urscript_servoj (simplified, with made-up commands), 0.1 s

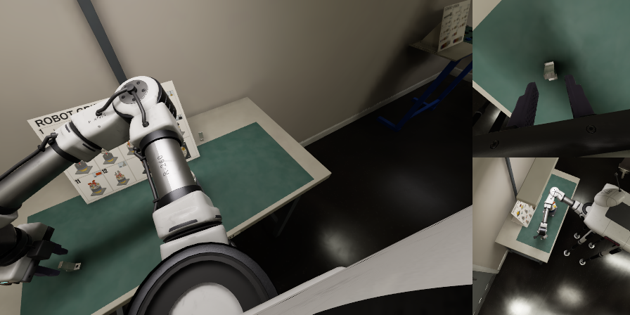R joints 2 103 -101 115 97 -74 35, 500 361 924, 0 0 -100, 97 -23 0, 38. Torso joints 685. Base. Head -21 51. Camera 241 -27 1471, 59 -22 -78, -36 -93 0
servoj([0.0315, 1.8007, -1.7693, 2.0134, 1.7006, -1.2942, 0.6065])
rq_move(168)
set_torso([0.685])
set_base([0.000, 0.000, 0.0000])
set_head([-0.3646, 0.8894])

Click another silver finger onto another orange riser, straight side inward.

servoj([0.0328, 1.7961, -1.7747, 2.0161, 1.6925, -1.2892, 0.6027])
